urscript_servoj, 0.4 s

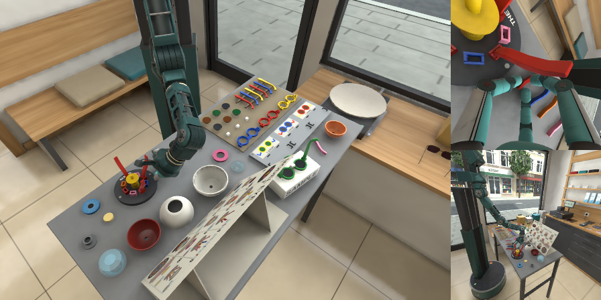R joints -14 26 50 -39 -80 -148, 430 -19 22, -52 -40 -75, -83 45 33, 18, tips 0 -17 152, 15 9 152, -15 9 152. Torso joints 826. Base. Camera 1014 160 759, -65 5 -75, 7 100 1
servoj([-0.2521, 0.4504, 0.8690, -0.6734, -1.3941, -2.5779])
rq_move(224)
set_thumb([0.000, -0.017, 0.152])
set_index([0.015, 0.009, 0.152])
set_middle([-0.015, 0.009, 0.152])
set_torso([0.826])
set_base([0.000, 0.000, 0.0000])

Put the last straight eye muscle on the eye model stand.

servoj([-0.2517, 0.4643, 0.8204, -0.6776, -1.3658, -2.5552])
rq_move(223)
set_index([0.014, 0.009, 0.152])
